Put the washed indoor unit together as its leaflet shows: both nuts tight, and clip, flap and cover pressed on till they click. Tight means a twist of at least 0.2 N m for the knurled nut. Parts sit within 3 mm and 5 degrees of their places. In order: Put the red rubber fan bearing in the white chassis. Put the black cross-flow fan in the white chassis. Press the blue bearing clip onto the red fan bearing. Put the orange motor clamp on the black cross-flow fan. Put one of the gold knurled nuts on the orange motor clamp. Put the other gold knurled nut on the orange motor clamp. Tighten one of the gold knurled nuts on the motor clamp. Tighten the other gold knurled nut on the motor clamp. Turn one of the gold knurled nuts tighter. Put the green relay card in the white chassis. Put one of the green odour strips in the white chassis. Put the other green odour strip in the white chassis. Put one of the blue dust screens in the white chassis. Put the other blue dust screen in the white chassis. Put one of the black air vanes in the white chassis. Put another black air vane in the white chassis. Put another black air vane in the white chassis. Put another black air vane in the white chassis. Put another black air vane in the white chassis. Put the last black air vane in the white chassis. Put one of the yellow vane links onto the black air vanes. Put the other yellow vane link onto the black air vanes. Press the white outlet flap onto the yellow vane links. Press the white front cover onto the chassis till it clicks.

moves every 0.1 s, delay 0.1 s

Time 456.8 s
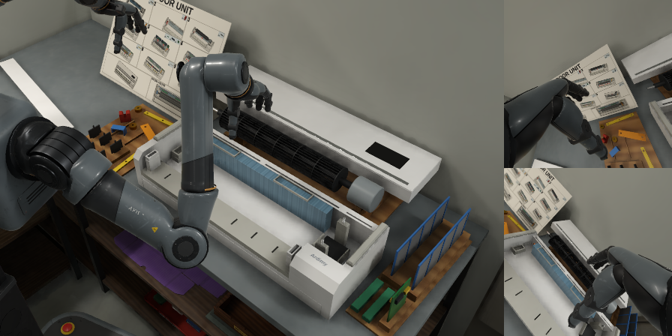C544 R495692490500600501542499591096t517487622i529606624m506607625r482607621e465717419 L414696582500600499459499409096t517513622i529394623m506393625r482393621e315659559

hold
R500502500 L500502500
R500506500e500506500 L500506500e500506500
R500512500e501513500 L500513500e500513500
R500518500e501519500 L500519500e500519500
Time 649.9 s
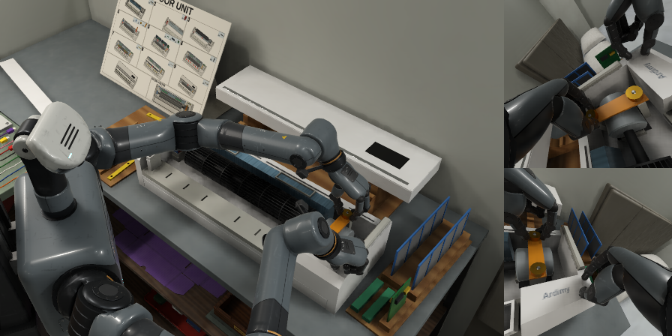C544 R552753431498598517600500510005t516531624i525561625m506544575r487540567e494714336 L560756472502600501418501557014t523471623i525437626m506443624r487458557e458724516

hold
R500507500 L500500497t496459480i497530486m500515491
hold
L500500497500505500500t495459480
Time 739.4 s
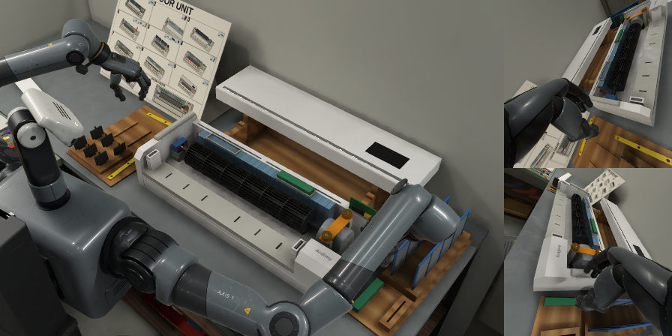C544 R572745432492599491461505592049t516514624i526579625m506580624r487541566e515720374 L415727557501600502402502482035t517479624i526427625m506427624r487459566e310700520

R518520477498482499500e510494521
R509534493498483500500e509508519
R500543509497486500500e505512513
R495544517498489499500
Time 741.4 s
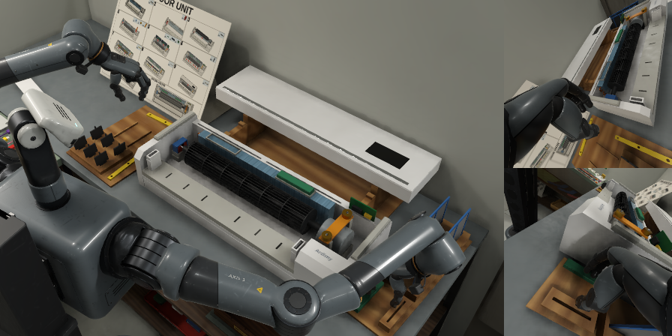C544 R578778428498599485429509570049t516514624i526579625m506579624r487541566e520725385 L415727557501600502402502482035t517479624i526427625m506427624r487459566e310701520

R500501499
R500501497
R500501493
R499501487m500500501
R498501482
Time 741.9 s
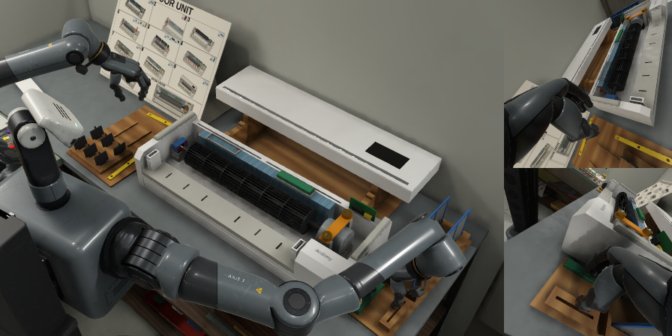C544 R578778426498599485429509570048t516514624i526579625m506579624r487541566e519725384 L415727557501600502402502482035t517479624i526427625m506427624r487459566e310701520

R498501478
R499501478m500500501
R499502481
R499502487
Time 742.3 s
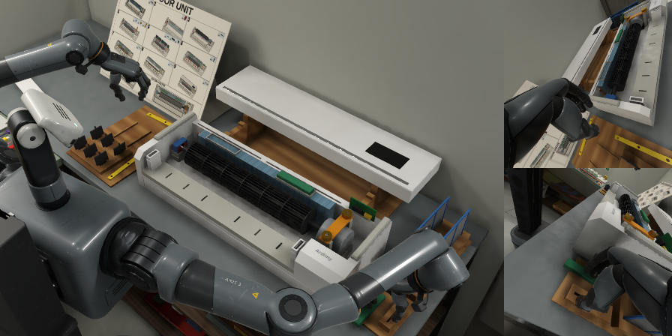C544 R577778417498599486429509570048t516514624i526579625m506579625r487541566e518723379 L415727557501600502402502482035t517479624i526427625m506427624r487459566e310701520

R500501492
R500500496
R500498498
R500496499
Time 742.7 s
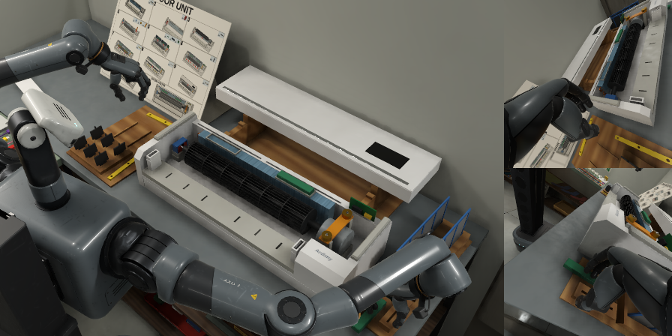C544 R577778414498599485429509570048t516514624i526579625m506579625r487541566e517722377 L415727557501600502402502482035t517479624i526427625m506427624r487459566e310701520

R498494499m500500499
R490494499502501502500
R480495498504501504500e492487482
R475496496505501505500 Le499497499
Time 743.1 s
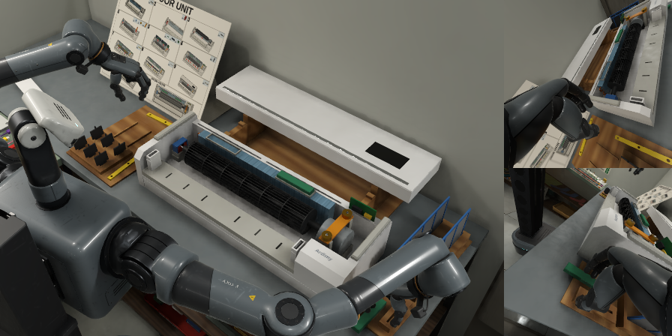C544 R574776414496599487429506570048t516514624i526579625m506579624r487541566e516720374 L415727557501600502402502482035t517479624i526427625m506427624r487459566e310701520

R476496496505501506500
R485497498504501504500
R493500499502500502500
hold
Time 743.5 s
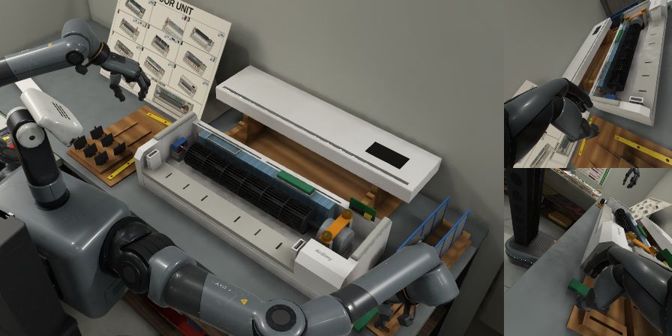C544 R566775413490599493430498571048t516514624i526579625m506579624r487541566e512715367 L415727557501600502402502482035t517479624i526427625m506427624r487459566e310700520

R500500500
hold
hold
hold
R501506502500501500500t501503500i500497500m500498500
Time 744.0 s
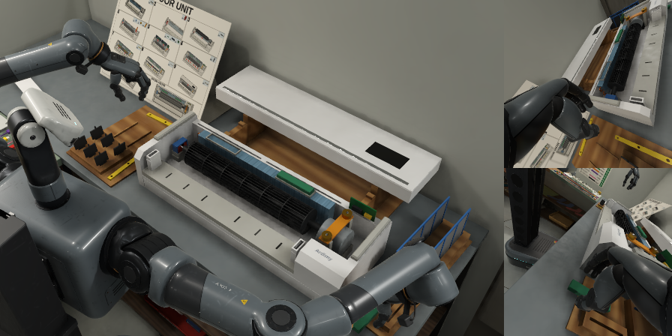C544 R565775413490599493429497571048t516514624i526579625m506579624r487541566e512715367 L415727557501600502402502482035t517479624i526427625m506427624r487459566e310700520

R501510505500502500500t501505500i500495500m500495500
R501507504500502500500
R500503501t500505500i500495500m500495500
R500505500t500504500i500496500m500496500
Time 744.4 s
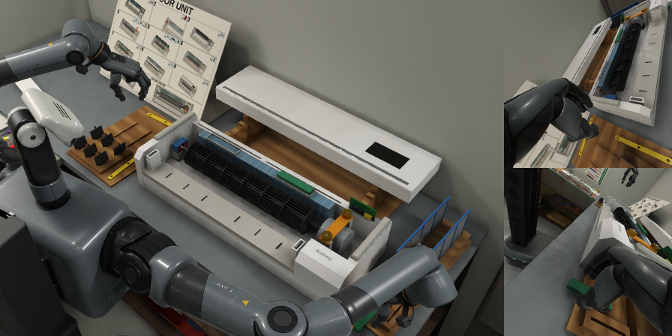C544 R566777414489599493431497572040t517518624i526575625m506575624r487541566e512716367 L415727557501600502402502482035t517479624i526427625m506427624r487459566e310700520

R500509500t500510498i500495499m500496499r500500499
R500510500t500501500i500499500m500499500r500499500
R500509500t500507498i500496499m500496499
R500506500t500497501i500501501m500500501r500500501
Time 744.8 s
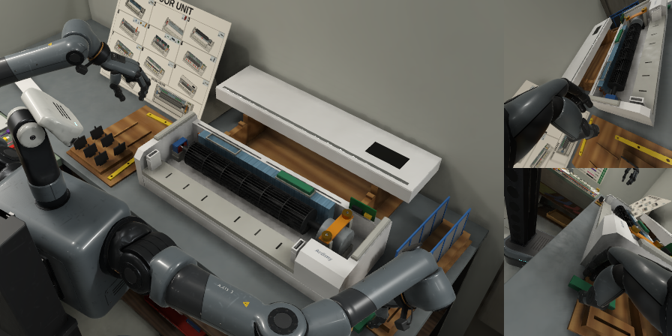C544 R566781414489599494431497572029t517525623i526570624m506571624r487540566e512718368 L415727557501600502402502482035t517479624i526427625m506427624r487459566e310700520

R500504500
Rm500502501
hold
hold
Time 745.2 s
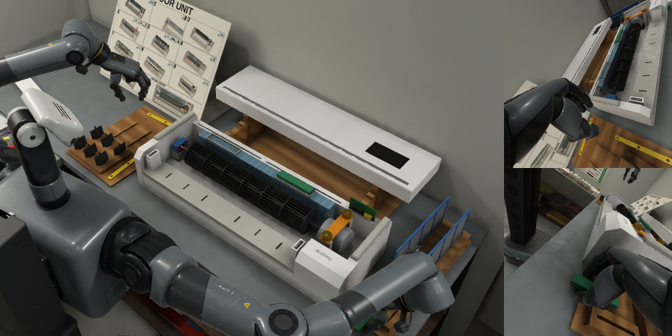C544 R566783414489599494431497572032t517523624i526571625m506571625r487540567e512720368 L415727557501600502402502482035t517479624i526427625m506427624r487459566e310700520

Re499507499
Re497518498
Re495528499
Re495531502
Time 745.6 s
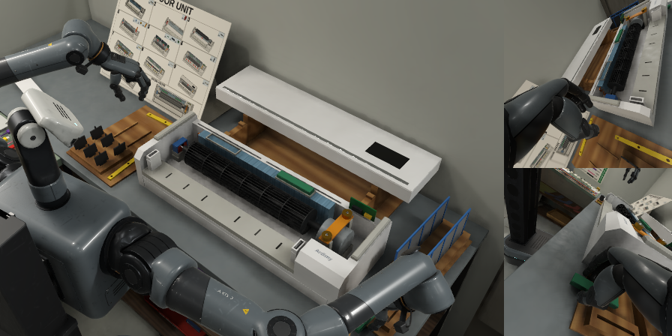C544 R566783414489599494431497572032t517523624i526571625m506571625r487540567e512723367 L415727557501600502402502482035t517479624i526427625m506427624r487459566e310700520

Re495531505
Re496530508
Re497521507
hold
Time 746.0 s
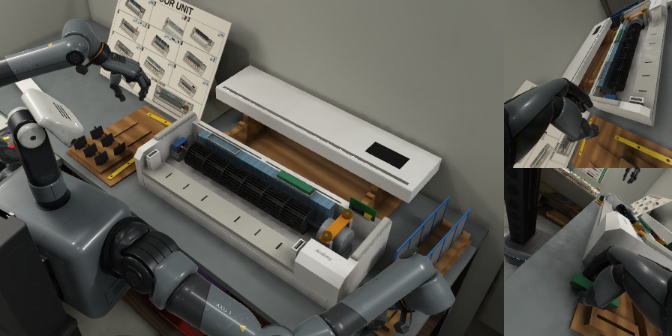C544 R566783414489599494431497573032t517523624i526571625m506571625r487540567e510737369 L415727557501600502402502482035t517479624i526427625m506427624r487459566e310700520

hold
hold
Rt500506500i499493500m500495500
hold
Rt500506500i499493500m500495500
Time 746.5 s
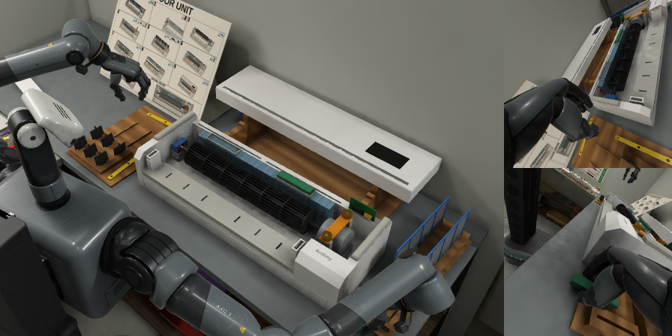C544 R566783414489599494431497573030t517524624i526570625m506570625r487540567e509739370 L415727557501600502402502482035t517479624i526427625m506427624r487459566e310700520

Rt500505500i499493500m500495500
Rt499500500m500495500
Ri500498499m500497500
Rt501508498i500495498m500498499r500500499
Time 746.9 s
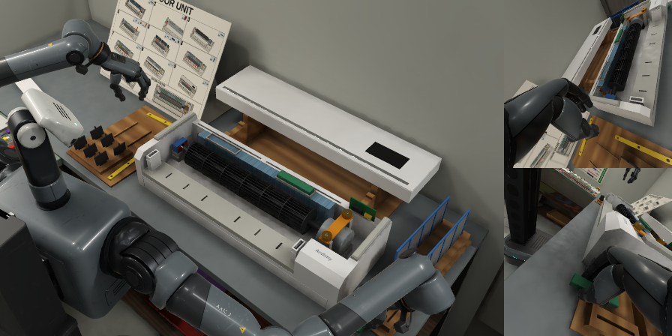C544 R566783414489599494431497573019t517528624i525563626m506564625r487540567e509739370 L415727557501600502402502482035t517479624i526427625m506427624r487459566e310700520

Rt502515496i500494498m500497498r500500497
Rt502520494i499491497m500494497
Rt502518495r500500497
R501494500i499490497m500493497r500500497e501494499
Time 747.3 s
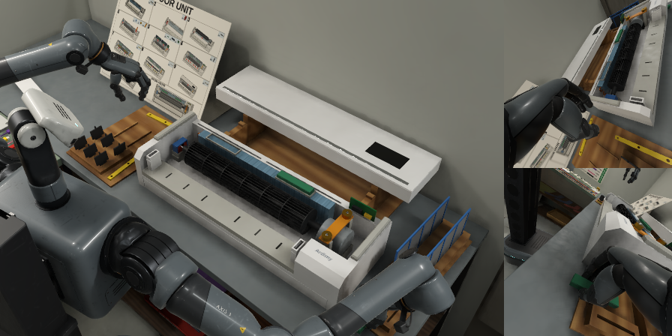C544 R566783414489599494431497573017t517529623i525562625m506564625r487540565e509739370 L415727557501600502402502482035t517479624i526427625m506427624r487459566e310700520

R504482502500501500500r500500497e505481498
R510469504500503500500r500500497e509473501
R517458506500506500500e512474509
R521453509500507500500r500500497e514477517
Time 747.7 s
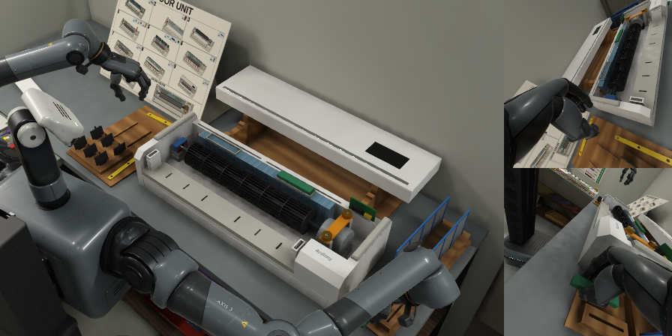C544 R568775415489599494433497574017t516529624i525562625m506563624r487540561e511732370 L415727557501600502402502482035t517479624i526427625m506427624r487459566e310700520

R521451511500507500500e514477521
R515453516500509500500
R505456525500512500500r500501498
R493465533500513499500
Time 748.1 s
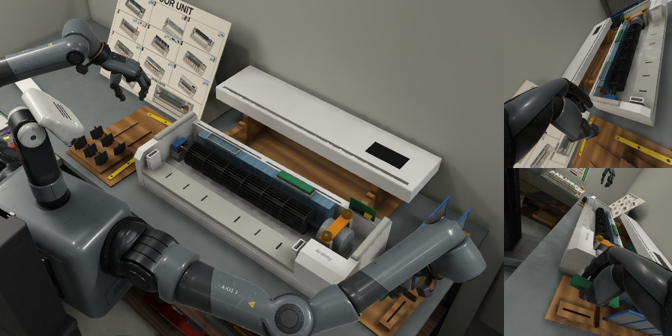C544 R576754420488599495442497581017t516529624i525562625m506563624r487540558e517722378 L415727557501600502402502482035t517479624i526427625m506427624r487459566e310700520

R480478539500513499500
R470490541500513500500r500502499
R466497541501513500500
R465500540501512500500e491510485
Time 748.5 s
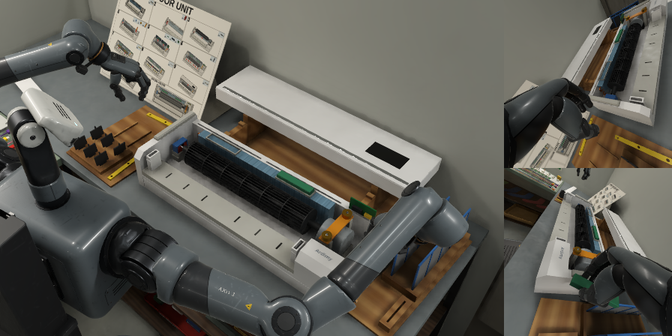C544 R569743436488599497459498591017t516529624i525562625m506563624r487542557e516722374 L415727557501600502402502482035t517479624i526427625m506427624r487459566e310700520

R463500541501512501500e493505488
R463500541501512501500
R464501541501512500500
R464501541501512500500
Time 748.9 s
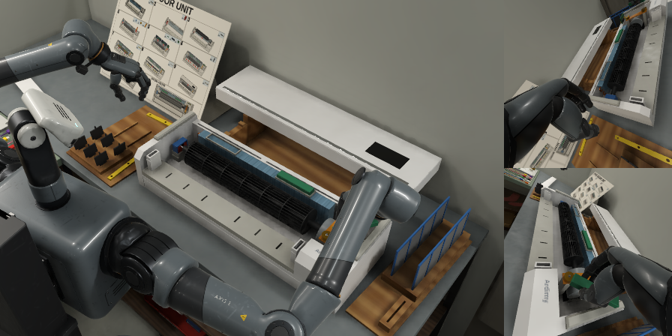C544 R554743454487599499477498597017t516529624i525562625m506563624r486543556e513724369 L415727557501600502402502482035t517479624i526427625m506427624r487459566e310700520

R464501541501512500500
R463500541501512500500
R463500541501512500500e504481504
R464500541501512500500
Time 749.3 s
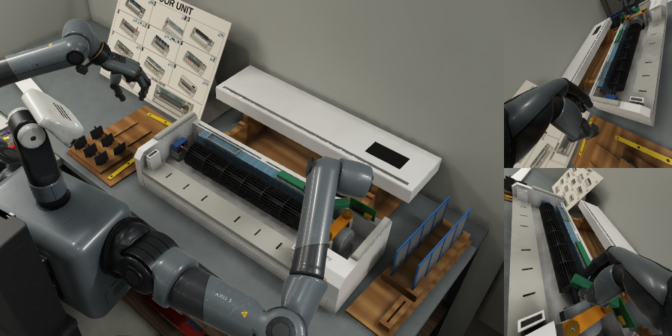C544 R538743473487599501495498600017t516529624i525562625m506563624r486543556e513722370 L415727557501600502402502482035t517479624i526427625m506427624r487459566e310700520

R464501542501512499500
R466501539501511499500
R472501531501509500500t504517495e505470519
R477500526501508500500e509500518
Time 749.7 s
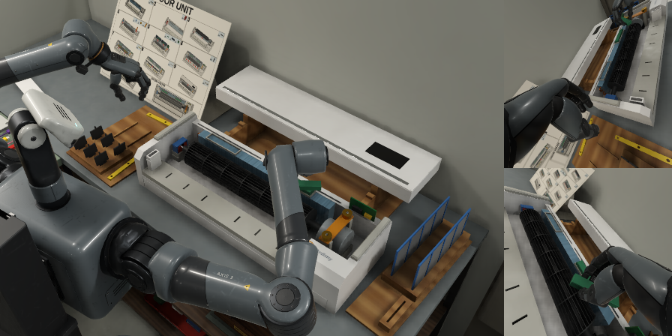C544 R523743491489599503512498599017t516529624i525562625m506563624r486543556e516705376 L415727557501600502402502482035t517479624i526427625m506427624r487459566e310700520

R477500527501507500500e514523525
R472501533501509500500
R466500540501511500500
R463500542501512500500
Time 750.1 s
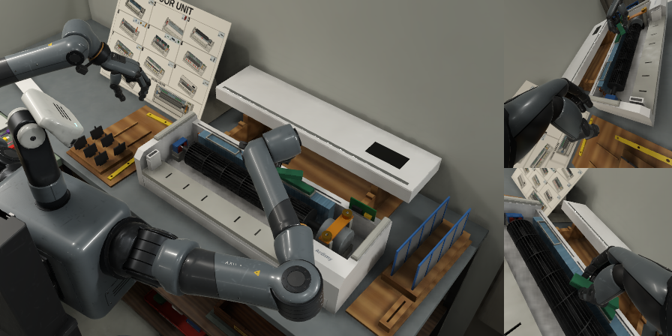C544 R512743503489599505525498597017t518529624i525562625m506563624r486543556e521712388 L415727557501600502402502482035t517479624i526427625m506427624r487459566e310700520

R463500542501512499500
R463500541500511499500
R463499540500511500500
R464499540501512500500
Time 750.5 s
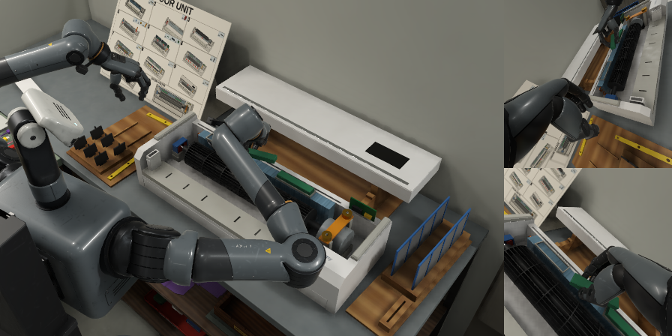C544 R496743522490599507542498591017t518529624i525562625m506563624r486543556e524724415 L415727557501600502402502482035t517479624i526427625m506427624r487459566e310700520

R464500541501512499500t501517495
R464501541501512499500
R467505537500511500500
R479517523500508500500e483503528
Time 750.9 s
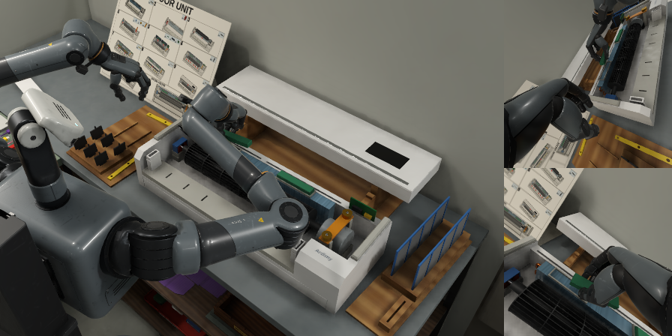C544 R480743540492599509558497581017t517529624i525562625m506563624r486543556e516726442 L415727557501600502402502482035t517479624i526427625m506427624r487459566e310700520

R492525509501505500500e493507508
R499519501501503500500
R501508499
hold
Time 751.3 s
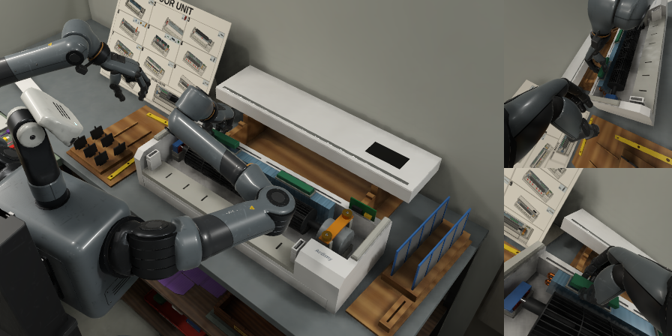C544 R474751547493599510565497576017t517529624i525562625m506563624r486543556e511728450 L415727557501600502402502482035t517479624i526427625m506427624r487459566e310700520

hold
hold
hold
hold
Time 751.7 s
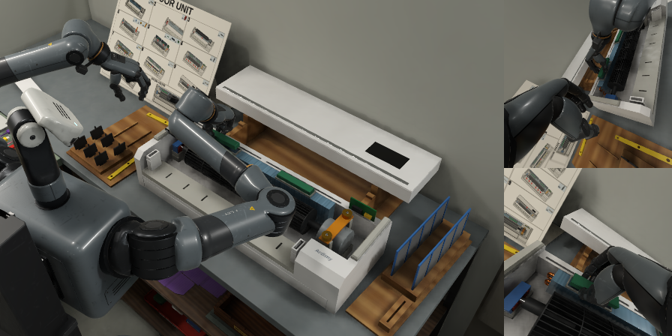C544 R474751547493599510565497576017t517529624i525562625m506563624r486543556e511728449 L415727557501600502402502482035t517479624i526427625m506427624r487459566e310700520

hold
hold
R500501499
R501502498501500501500
R501503499
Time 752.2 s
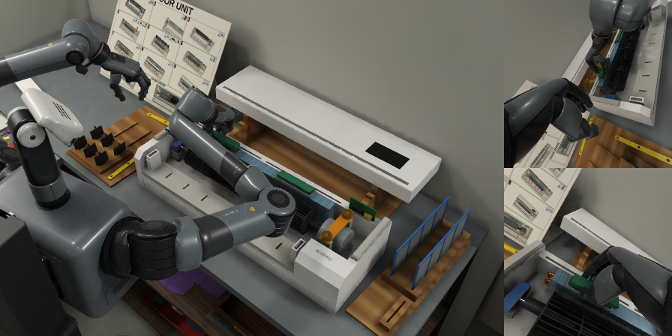C544 R474752546492599510565497576017t517529624i525562625m506563624r486543556e512729449 L415727557501600502402502482035t517479624i526427625m506427624r487459566e310700520

R502504501
R501504502
R500503502
R499502501
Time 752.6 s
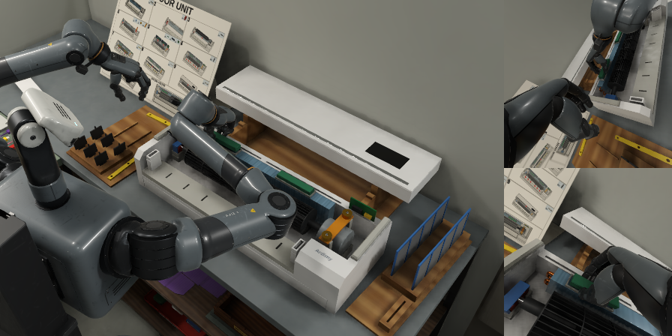C544 R475753547492599511565497576017t517529624i525562625m506563624r486543556e512730448 L415727557501600502402502482035t517479624i526427625m506427624r487459566e310700520

R498501501
R499501500501500501500
R500502499502500503500
R501502498
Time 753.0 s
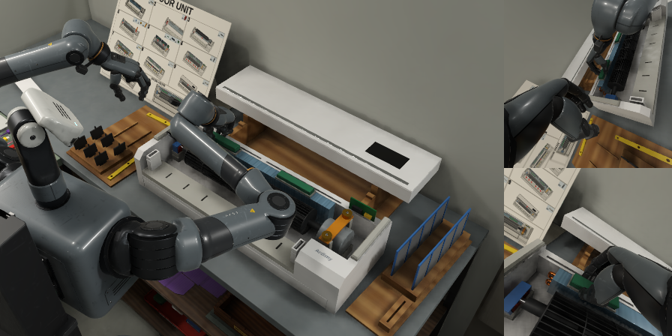C544 R474754547491599512565497576017t517529624i525562625m506563624r486543556e512730449 L415727557501600502402502482035t517479624i526427625m506427624r487459566e310700520

R501503499501500501500
hold
R500503500
hold
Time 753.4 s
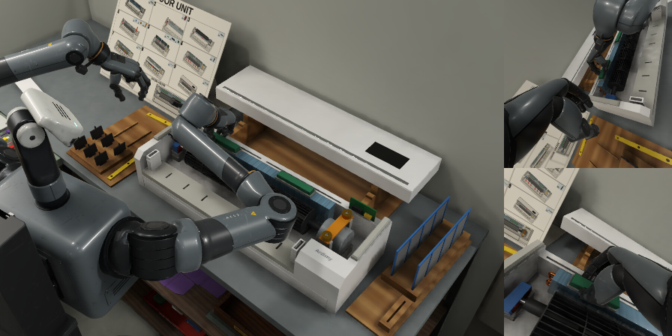C544 R475754547489598514565497576017t517529624i525562625m506563624r486543556e512731447 L415727557501600502402502482035t517479624i526427625m506427624r487459566e310700520

hold
Rt501509498i500495498m500497499
Rt501500500i500499500m500499500
Rt500499500i500501500m500501500
Rt500499500i500502500m500502500
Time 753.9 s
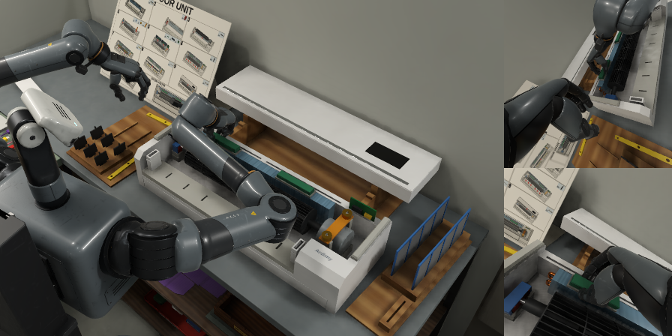C544 R475754547489598514565497576019t517528624i525563625m506563624r486543556e512731447 L415727557501600502402502482035t517479624i526427625m506427624r487459566e310700520

Rt500499500i500503500m500503500
Rt500498500i500503500m500504501
Rt500494500i501507500m500509502r500498504
Rt500495500m500510502r500497506
